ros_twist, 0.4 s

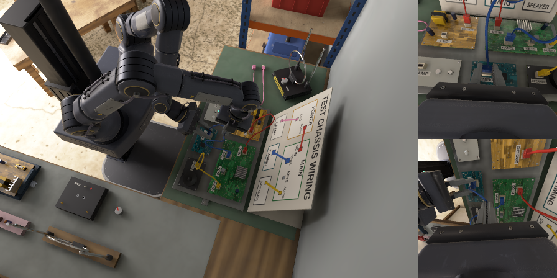R 505 -54 144, -24 -6 -97, 97 0 -24, 2. L 425 -32 46, 75 0 -66, -1 -100 -1, 22. Base. Camera 615 -510 1029, -16 41 -90, 95 31 -3

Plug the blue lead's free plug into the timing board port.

right_twist: {linear: {x: 0.001, y: 0.000, z: 0.000}, angular: {x: 0.00, y: 0.00, z: 0.00}}
right_gripper: {position: 0.000}
left_twist: {linear: {x: 0.001, y: -0.001, z: 0.018}, angular: {x: 0.00, y: -0.06, z: 0.01}}
left_gripper: {position: 0.000}
cmd_vel: {linear: {x: 0.000, y: 0.000}, angular: {z: 0.000}}
